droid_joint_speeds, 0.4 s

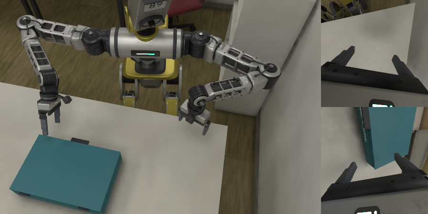R joints 79 107 -87 139 -117 58 -47, 352 -387 138, 55 -5 -83, 83 -2 55, 109. L joints 89 61 -88 133 91 -91 38, 320 205 130, 0 -1 -100, 56 83 -1, 109. Torso joints 331. Base. Camera 925 97 1132, -57 -3 -82, -4 100 0

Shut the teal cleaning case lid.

[0.15, 0.20, 0.24, -0.34, 0.77, 0.49, -0.92, 0.01, -0.01, 0.00, -0.01, 0.00, -0.02, 0.01, 0.00, 0.01, 0.005, 0.000, 0.000, 0.000]
